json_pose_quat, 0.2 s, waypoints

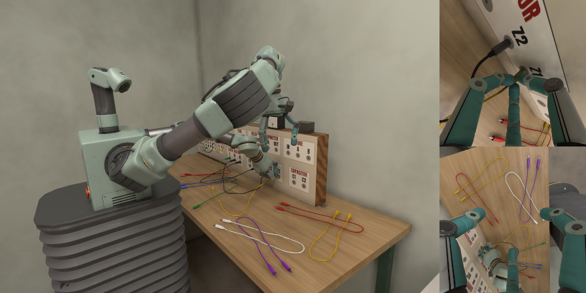R 448 -338 1151, 5 -5 -100, -74 67 -7, 95, tips 0 -56 146, 48 28 147, -47 28 147. L 687 -77 901, 63 2 -77, 77 2 63, 6, tips 0 17 147, 9 0 142, -7 -1 142. Base. Camera -70 -883 1330, 49 84 -24, 85 -52 -6
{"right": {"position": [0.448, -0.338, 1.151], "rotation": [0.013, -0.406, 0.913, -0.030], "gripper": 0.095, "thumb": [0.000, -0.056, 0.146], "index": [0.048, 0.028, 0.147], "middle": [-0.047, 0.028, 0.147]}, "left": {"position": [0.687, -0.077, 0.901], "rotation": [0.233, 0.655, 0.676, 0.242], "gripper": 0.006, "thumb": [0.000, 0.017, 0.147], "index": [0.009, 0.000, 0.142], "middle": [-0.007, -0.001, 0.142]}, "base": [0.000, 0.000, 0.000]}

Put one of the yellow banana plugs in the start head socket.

{"right": {"thumb": [0.000, -0.056, 0.147], "middle": [-0.048, 0.028, 0.147]}, "left": {"position": [0.687, -0.077, 0.903], "rotation": [0.234, 0.655, 0.676, 0.243], "gripper": 0.019, "thumb": [0.000, 0.018, 0.147], "index": [0.018, -0.010, 0.148], "middle": [-0.017, -0.011, 0.147]}}
